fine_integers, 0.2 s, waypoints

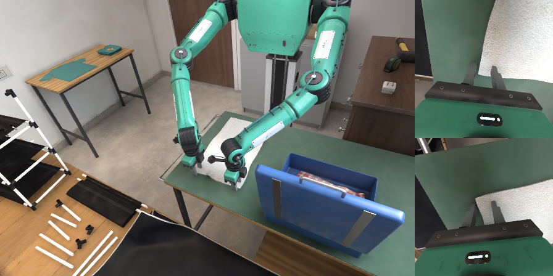R 707 -112 764, -6 0 -100, -100 -3 6, 35. L 705 86 764, -6 1 -100, -100 -7 6, 35. Base. Camera 1295 408 1610, -61 -45 -65, -51 85 -11
70738,-11169,76382,22195,-21593,-686,3457,70505,8626,76394,22666,-21163,-796,3468,0,0,0

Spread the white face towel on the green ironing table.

70246,-11237,76151,22151,-21615,-715,2916,70036,8631,76063,22638,-21160,-852,2908,-1,11,6
